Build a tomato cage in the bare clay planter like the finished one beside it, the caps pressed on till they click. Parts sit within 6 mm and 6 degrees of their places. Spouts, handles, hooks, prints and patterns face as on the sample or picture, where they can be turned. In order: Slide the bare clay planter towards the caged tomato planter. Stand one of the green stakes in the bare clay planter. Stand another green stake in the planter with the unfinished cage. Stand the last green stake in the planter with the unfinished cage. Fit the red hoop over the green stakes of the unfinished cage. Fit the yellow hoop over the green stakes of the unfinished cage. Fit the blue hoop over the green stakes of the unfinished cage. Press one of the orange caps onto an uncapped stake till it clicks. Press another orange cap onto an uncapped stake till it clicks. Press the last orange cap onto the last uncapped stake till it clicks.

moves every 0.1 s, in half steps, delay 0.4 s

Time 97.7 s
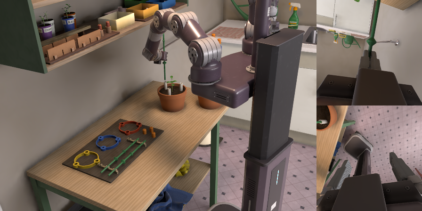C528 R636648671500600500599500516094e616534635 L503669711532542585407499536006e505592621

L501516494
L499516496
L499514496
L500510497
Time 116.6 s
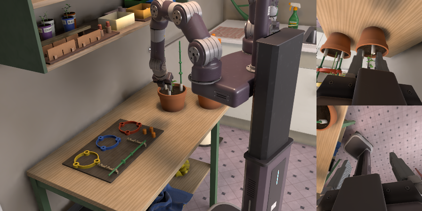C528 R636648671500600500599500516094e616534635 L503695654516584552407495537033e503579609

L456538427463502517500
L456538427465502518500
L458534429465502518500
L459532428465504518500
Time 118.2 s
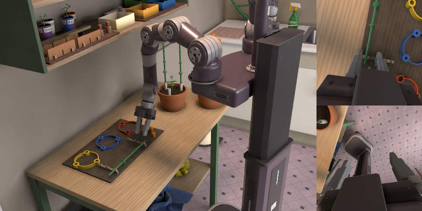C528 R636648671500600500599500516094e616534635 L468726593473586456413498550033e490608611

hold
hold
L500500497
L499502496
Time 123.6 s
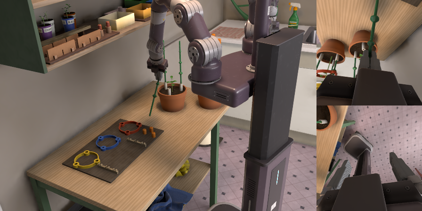C528 R636648671500600500599500516094e616534635 L495678654504591541409486539007e507561607

L527438581528500477500
L518458563523500484500
L508478542515500490500
L504492520509500495500
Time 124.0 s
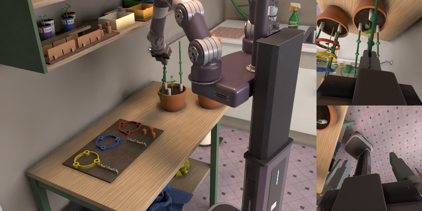C528 R636648671500600500599500516094e616534635 L505661675519576562407495536007e510558607

hold
L502498499502500499500
hold
hold
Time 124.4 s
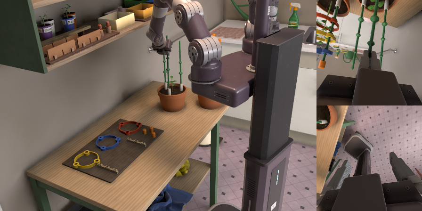C528 R636648671500600500599500516094e616534635 L508654687527565571407500536007e511560609

hold
L499498496
hold
L499496493
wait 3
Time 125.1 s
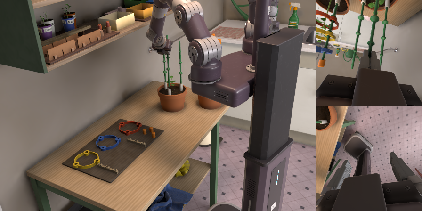C528 R636648671500600500599500516094e616534635 L508654688527564572407500536007e511561610

L499506498
L497514497
L497516497
L500514497
L500512497
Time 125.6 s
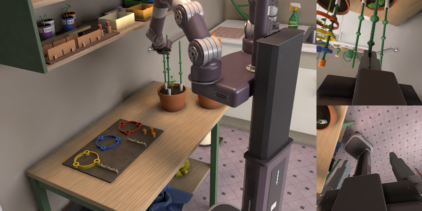C528 R636648671500600500599500516094e616534635 L508654687527564572407500536007e511560609

L500512497
L500516497
L499518498
hold
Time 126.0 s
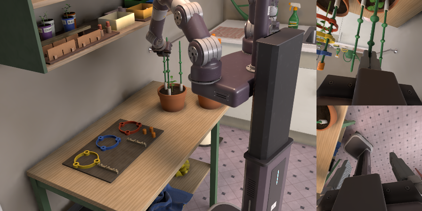C528 R636648671500600500599500516094e616534635 L508657687528564571407500536007e510563611

hold
hold
hold
L500520500
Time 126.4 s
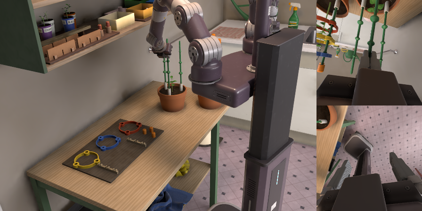C528 R636648671500600500599500516094e617534635 L508659687527564572407500536007e509564612

L500532500
L500536500
L500536500
L500534500
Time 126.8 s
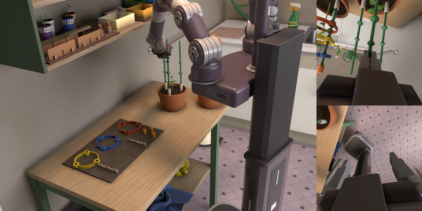C528 R636648671500600500599500516094e616534635 L508660687528564572407500536007e509564612

L500528500
L500524500
L500520500
L500518500
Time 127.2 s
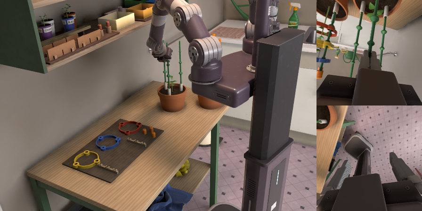C528 R636648671500600500599500516094e616534635 L508664687528564572407500536007e508569614

hold
hold
L500510500
L499502498499500498526
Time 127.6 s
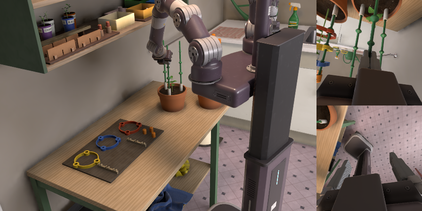C528 R636648671500600500599500516094e616534635 L508668687528564572407500536007e507571615

hold
L499500498
hold
hold
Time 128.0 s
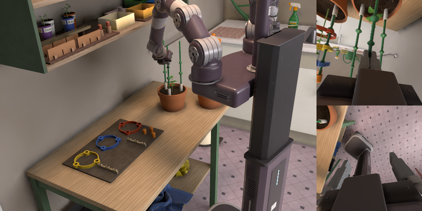C528 R636648671500600500599500516094e617534635 L508668687528564572407500536007e507571615

hold
L499496493
L492492478
L484488459
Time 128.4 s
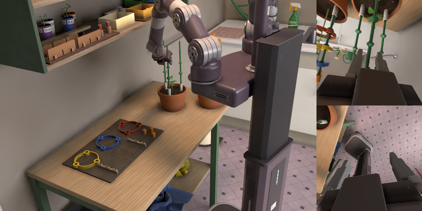C528 R636648671500600500599500516094e616534635 L508668687528564571407501536033e507571615

L476488439500502503500
L470490429497504505509
L465506435492512512500
L463526448488520520500
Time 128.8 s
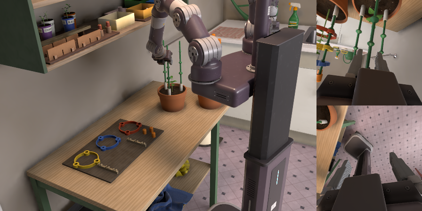C528 R636648671500600500599500516094e616534635 L507668685528564571407501536033e507570614

L462536459485524525500
L459536466483526527500
L461536468483524527500
L464536468486522527500
